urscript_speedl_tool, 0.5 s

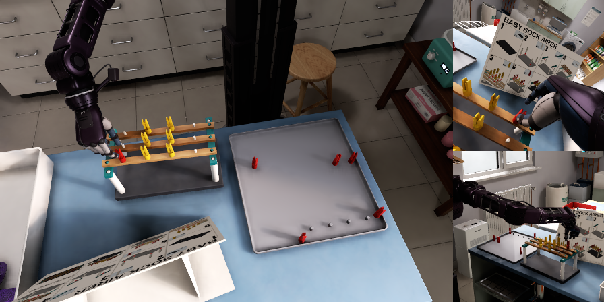R -273 606 396, 24 97 1, 8 -1 -100, 12, tips 13 22 105, 13 57 105, 5 36 58, -9 35 52, -18 34 47. Base. Camera 809, -2 84 53, 100 3 0

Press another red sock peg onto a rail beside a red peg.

speedl(in_tool([0.198, 0.031, -0.048, -0.03, -0.07, 0.10]), a=5)
rq_move(218)
set_thumb([0.000, 0.000, 0.000])
set_index([0.000, 0.000, 0.000])
set_middle([0.000, 0.000, 0.003])
set_ring([0.000, 0.000, 0.002])
set_little([0.000, -0.002, 0.002])
set_base([0.000, 0.000, 0.000])
